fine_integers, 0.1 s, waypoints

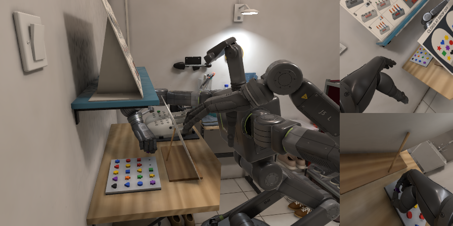R 471 -48 36, -2 3 -100, -48 87 4, 2, tips 18 33 106, 18 57 108, 6 44 68, -10 41 61, -21 40 55. L 354 364 278, 24 -14 -96, -83 48 -28, 96, tips 15 12 123, 21 -106 124, 4 -106 125, -13 -107 122, -28 -104 102. Base. Camera 569 913 514, -19 -94 -29, -98 20 -1
47127,-4785,3632,7834,-30288,-564,228,1771,3291,10620,1846,5669,10796,622,4367,6817,-957,4097,6112,-2146,4012,5479,35380,36387,27839,-14903,25778,-3633,9600,1501,1200,12308,2111,-10566,12423,399,-10620,12530,-1255,-10691,12154,-2815,-10438,10222,0,0,0

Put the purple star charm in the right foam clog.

47262,-9540,4545,4398,-30736,-1430,2,1828,3432,10490,1948,5385,10566,613,4368,6871,-965,4017,6079,-2044,4013,5530,35358,36283,27891,-14900,25764,-3649,9600,1501,1200,12308,2111,-10566,12424,399,-10619,12530,-1255,-10691,12154,-2815,-10438,10222,-4,13,11
